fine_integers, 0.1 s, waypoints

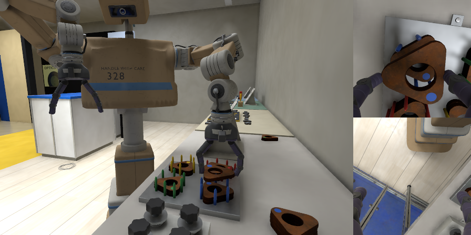R 274 -185 269, 0 0 -100, 0 100 0, 126, tips 0 -74 146, 0 74 147. L 479 236 96, 0 0 -100, -37 -93 0, 85, tips 0 52 146, 0 -49 147. Base. Camera 994 -19 352, -96 23 -17, 24 97 0
27404,-18529,26854,16,-31415,17,12610,0,-7443,14610,0,7367,14672,47875,23639,9649,30822,-5842,-46,8453,0,5191,14633,0,-4923,14674,0,0,0

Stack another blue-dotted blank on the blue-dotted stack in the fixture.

27629,-18632,26769,-3,-31403,9,12610,0,-7436,14613,0,7360,14675,47996,23537,9676,30852,-5642,-51,7034,0,3127,14521,0,-2004,14360,-14,17,4
